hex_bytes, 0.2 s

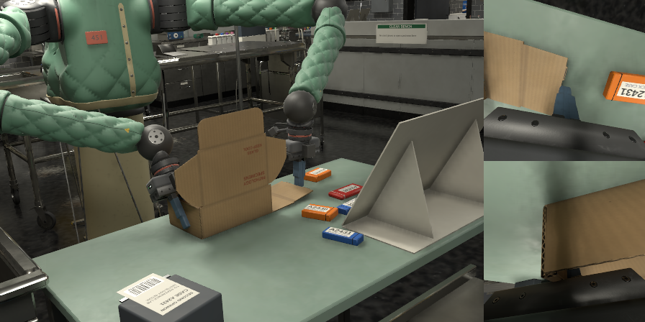R -154 476 1134, 36 82 -45, 78 0 63, 9. L 127 480 1380, -5 100 -5, 77 7 63, 0. Base. Camera 504, -2 28 96, 100 6 0

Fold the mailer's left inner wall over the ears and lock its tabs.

800800800800800800F0C8007E279C9287EC7FEFFF800800800
